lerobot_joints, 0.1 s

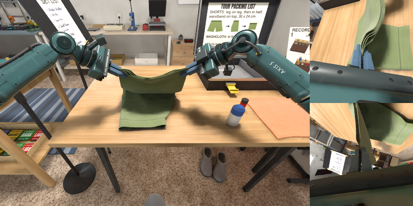R joints 76 39 -56 82 -82 65 -66, 605 -113 957, 35 71 -61, -87 0 -49, 4. L joints 78 42 -61 82 102 -62 -68, 604 123 952, 35 -71 -61, -87 0 -50, 4. Torso joints 247. Base. Head 0 38. Camera 115 0 1188, 79 0 -62, 0 -100 0
{"right_j1.pos": 76.2, "right_j2.pos": 39.0, "right_j3.pos": -56.2, "right_j4.pos": 81.7, "right_j5.pos": -81.7, "right_j6.pos": 65.5, "right_j7.pos": -66.3, "right_grip.pos": 4, "left_j1.pos": 78.5, "left_j2.pos": 41.9, "left_j3.pos": -61.3, "left_j4.pos": 82.4, "left_j5.pos": 102.1, "left_j6.pos": -62.5, "left_j7.pos": -68.2, "left_grip.pos": 4, "t1.pos": 247.4, "forward.pos": 0.0, "left.pos": 0.0, "turn_left.pos": 0.0, "pan.pos": 0.0, "tilt.pos": 38.0}

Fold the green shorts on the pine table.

{"right_j1.pos": 75.9, "right_j2.pos": 39.9, "right_j3.pos": -56.1, "right_j4.pos": 83.4, "right_j5.pos": -81.7, "right_j6.pos": 65.3, "right_j7.pos": -65.6, "right_grip.pos": 0, "left_j1.pos": 78.0, "left_j2.pos": 42.6, "left_j3.pos": -60.7, "left_j4.pos": 84.0, "left_j5.pos": 101.8, "left_j6.pos": -62.6, "left_j7.pos": -67.4, "left_grip.pos": 0, "t1.pos": 246.8, "forward.pos": 0.0, "left.pos": 0.0, "turn_left.pos": 0.0, "pan.pos": 0.1, "tilt.pos": 37.9}
